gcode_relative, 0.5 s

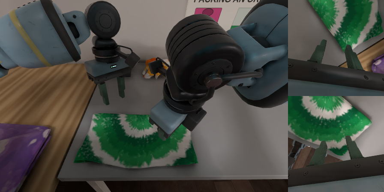R 427 -66 92, 18 0 -98, 67 -73 12, 46. L 542 93 91, -15 0 -99, -67 74 10, 46. Base. Head 0 42. Camera 242 0 364, 74 0 -67, 0 -100 0

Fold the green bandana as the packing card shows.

T1 G91 G1 X-12.9 Y35.6 Z-7.1 A4.2 B-2.7 C-18.8 S46.4
T2 G91 G1 X-6.1 Y-32.0 Z-8.3 A-2.5 B0.5 C-18.7 S46.2
